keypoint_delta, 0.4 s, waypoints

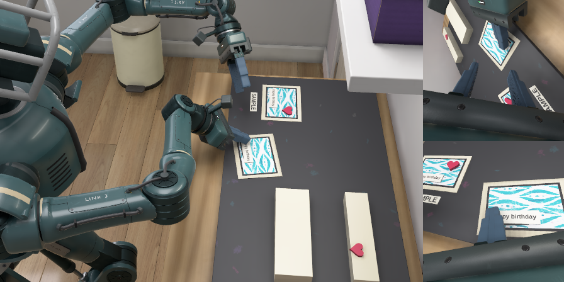R 73 1010 1066, 75 63 22, 29 -1 -96, 0. L 69 912 1153, 25 65 -72, -22 76 61, 50. Base. Camera 1898, -1 69 72, 100 1 0

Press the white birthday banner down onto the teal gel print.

R506474491487503536510503459 L501501500500500501500500501
